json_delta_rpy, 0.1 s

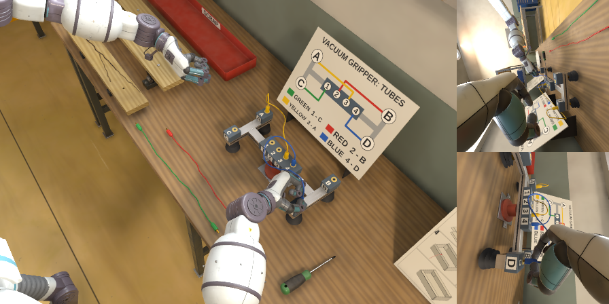R 840 -291 131, 64 -50 -59, 67 73 11, 0, tips 24 45 133, 28 72 135, 9 54 82. L 847 220 233, 80 -42 -42, 42 90 -11, 9, tips 24 -37 133, 26 -79 135, 9 -55 93. Camera 321 -635 1229, 32 46 -83, 82 -57 0

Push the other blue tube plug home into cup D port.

{"right": {"position": {"x": 0.3, "y": 0.1, "z": -3.1}}}
